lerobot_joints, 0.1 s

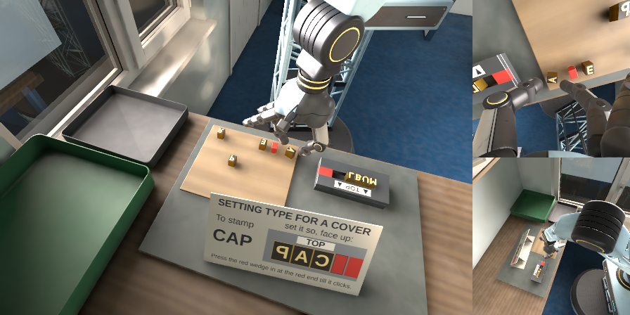R joints -2 36 -34 126 41 30 68, 521 -230 69, 0 0 -100, -67 -74 0, 29, tips 0 -27 176, 30 123 158, 0 25 178, -30 123 159. Torso joints 508. Camera 928 -388 568, -59 3 -81, 3 100 1
{"j1.pos": -2.0, "j2.pos": 36.0, "j3.pos": -33.8, "j4.pos": 125.9, "j5.pos": 41.4, "j6.pos": 29.6, "j7.pos": 68.2, "grip.pos": 19, "thumb_x.pos": 0.0, "thumb_y.pos": -27.4, "thumb_z.pos": 175.8, "index_x.pos": 30.3, "index_y.pos": 123.3, "index_z.pos": 158.3, "middle_x.pos": 0.0, "middle_y.pos": 25.3, "middle_z.pos": 178.3, "ring_x.pos": -30.3, "ring_y.pos": 122.6, "ring_z.pos": 158.9, "t1.pos": 507.6}

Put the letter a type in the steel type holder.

{"j1.pos": -0.6, "j2.pos": 37.2, "j3.pos": -32.1, "j4.pos": 125.9, "j5.pos": 43.1, "j6.pos": 28.1, "j7.pos": 67.2, "grip.pos": 19, "thumb_x.pos": 0.0, "thumb_y.pos": -26.5, "thumb_z.pos": 176.0, "index_x.pos": 30.3, "index_y.pos": 125.1, "index_z.pos": 157.0, "middle_x.pos": 0.0, "middle_y.pos": 25.4, "middle_z.pos": 178.2, "ring_x.pos": -30.3, "ring_y.pos": 125.4, "ring_z.pos": 156.9, "t1.pos": 507.7}
